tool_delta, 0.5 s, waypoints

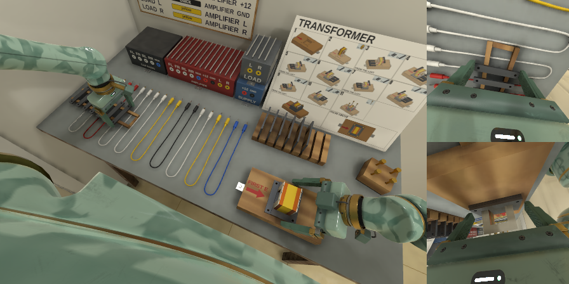R 206 525 125, -64 71 30, -42 0 -91, 110. L -326 552 443, 0 100 -1, -47 0 -88, 95. Base. Head 25 60. Camera 576, 0 86 51, 100 0 0

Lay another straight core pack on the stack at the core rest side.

R486498479500497485500 L518502480500500506490 B500500500 E501500
